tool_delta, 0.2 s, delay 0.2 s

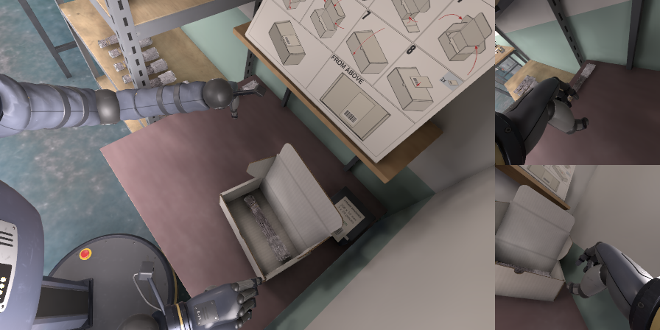R 76 610 38, 63 71 32, 71 -69 12, 25, tips 15 19 125, 15 75 125, 6 43 75, -10 40 66, -21 39 59. L 45 677 562, 23 97 4, 4 3 -100, 28, tips 15 -17 124, 15 -77 125, 6 -43 74, -10 -40 66, -21 -39 60. Base. Camera 1528, 11 88 46, 99 -13 0

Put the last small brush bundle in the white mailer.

R500500500500500500499t500500500i499500501m500500500r500500500l500500500 L508423520508499465501t500501500i500500500m500500499r500500500l500500500 B500500500
